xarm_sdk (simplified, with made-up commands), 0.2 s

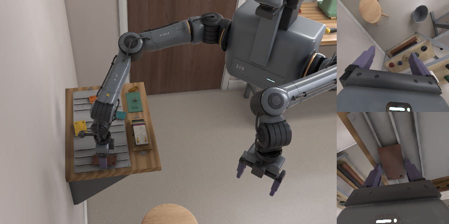R 562 -409 20, 0 -1 -100, -83 -55 0, 65. L 584 219 412, 0 0 -100, 0 100 0, 94. Base. Camera 1282 328 1331, -60 -37 -71, -56 83 5
right.set_servo_cartesian([561.5, -408.9, 19.9, 180.0, -0.4, -56.6])
right.set_gripper_position(589)
left.set_servo_cartesian([584.2, 219.4, 412.4, -180.0, -0.1, -180.0])
left.set_gripper_position(850)
base.move(0.0, 0.0, 0.0)

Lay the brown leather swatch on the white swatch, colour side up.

right.set_servo_cartesian([561.5, -409.0, 20.1, 180.0, -0.4, -56.6])
right.set_gripper_position(454)
base.move(-0.2, 0.0, 0.0)
